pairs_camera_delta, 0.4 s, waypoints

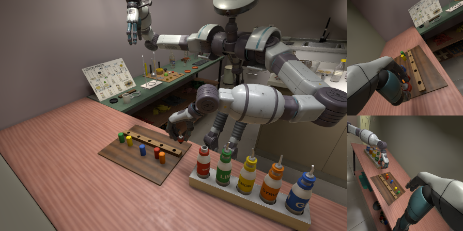R -222 -459 1079, 4 85 52, -11 52 -85, 119, tips 21 -14 152, 30 130 154, 6 130 155. L 33 98 827, 4 85 52, 92 17 -34, 25, tips 21 -35 153, 34 -81 154, 8 -80 154. Base. Camera 677, -4 -85 -52

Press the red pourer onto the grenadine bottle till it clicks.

R: position x=+0 y=+0 z=+0 rotation rx=+0.1 ry=+0.0 rz=+0.0 thumb thumb_x=+0 thumb_y=+0 thumb_z=+0 index index_x=+0 index_y=+0 index_z=+0 | L: position x=+38 y=-21 z=-84 rotation rx=-0.6 ry=-14.7 rz=-9.0 grip=-15 thumb thumb_x=+2 thumb_y=-11 thumb_z=-2 index index_x=-1 index_y=+7 index_z=-2 middle middle_x=+0 middle_y=+4 middle_z=-1 | base forward=+0 left=+0 turn_left=+0.0
